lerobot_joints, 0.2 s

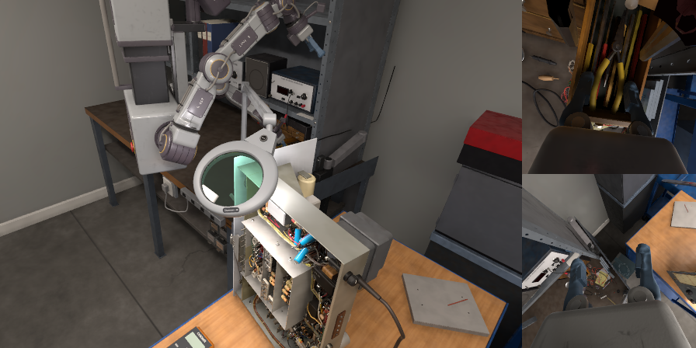R joints 155 -9 -7 33 -7 -79 20, 514 -182 630, 69 -14 -71, -20 -98 0, 72. L joints 106 -5 35 59 42 -6 -4, 588 115 123, 54 13 -83, 22 -98 -1, 43. Torso joints 786. Base. Camera -104 -1135 841, 36 77 -53, 92 -40 5
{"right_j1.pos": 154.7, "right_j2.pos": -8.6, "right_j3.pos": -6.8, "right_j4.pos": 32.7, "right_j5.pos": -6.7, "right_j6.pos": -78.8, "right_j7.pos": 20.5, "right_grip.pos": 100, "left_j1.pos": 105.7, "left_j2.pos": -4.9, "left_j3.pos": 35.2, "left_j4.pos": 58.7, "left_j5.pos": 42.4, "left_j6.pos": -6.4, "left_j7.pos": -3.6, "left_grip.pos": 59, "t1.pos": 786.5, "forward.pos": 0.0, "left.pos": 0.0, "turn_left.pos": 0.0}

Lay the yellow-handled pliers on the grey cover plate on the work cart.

{"right_j1.pos": 154.7, "right_j2.pos": -8.6, "right_j3.pos": -6.8, "right_j4.pos": 32.6, "right_j5.pos": -6.7, "right_j6.pos": -78.9, "right_j7.pos": 20.4, "right_grip.pos": 100, "left_j1.pos": 105.4, "left_j2.pos": -4.8, "left_j3.pos": 35.3, "left_j4.pos": 58.4, "left_j5.pos": 41.9, "left_j6.pos": -6.4, "left_j7.pos": -3.7, "left_grip.pos": 46, "t1.pos": 786.3, "forward.pos": 0.0, "left.pos": 0.0, "turn_left.pos": 0.0}
